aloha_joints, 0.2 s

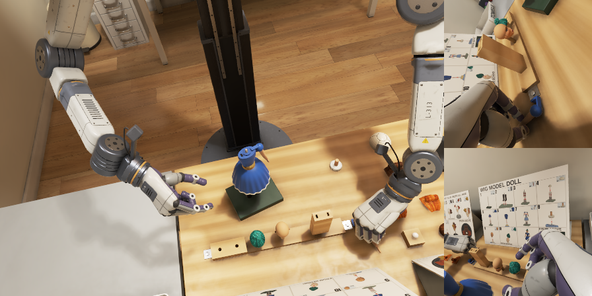R joints 7 40 -27 95 88 -34 9, 505 -142 192, -7 82 -57, 100 9 0, 29, tips 15 16 124, 15 77 125, 6 44 74, -10 40 66, -21 40 59. L joints 61 25 -123 40 3 28 44, 617 221 16, 31 4 -95, -17 98 -1, 0, tips 15 -35 125, 16 -56 127, 6 -44 74, -10 -40 66, -21 -39 59. Torso joints 866. Base. Camera 855 -56 861, -57 -3 -82, 16 97 -15
[1.057, 0.434, -2.145, 0.693, 0.059, 0.490, 0.768, 0.00, 0.015, -0.035, 0.125, 0.016, -0.056, 0.127, 0.006, -0.044, 0.074, -0.010, -0.040, 0.066, -0.021, -0.039, 0.059, 0.127, 0.692, -0.474, 1.652, 1.534, -0.593, 0.161, 0.30, 0.015, 0.016, 0.124, 0.015, 0.077, 0.125, 0.006, 0.044, 0.074, -0.010, 0.040, 0.066, -0.021, 0.040, 0.059, 0.866, 0.000, 0.000, 0.000]

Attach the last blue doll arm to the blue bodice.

[1.056, 0.433, -2.146, 0.689, 0.059, 0.491, 0.768, 0.00, 0.016, -0.044, 0.122, 0.018, -0.046, 0.123, 0.007, -0.044, 0.071, -0.010, -0.040, 0.063, -0.021, -0.040, 0.057, 0.127, 0.692, -0.474, 1.652, 1.534, -0.593, 0.162, 0.30, 0.016, 0.016, 0.124, 0.015, 0.077, 0.125, 0.006, 0.044, 0.073, -0.010, 0.040, 0.066, -0.021, 0.040, 0.059, 0.866, 0.000, 0.000, 0.000]
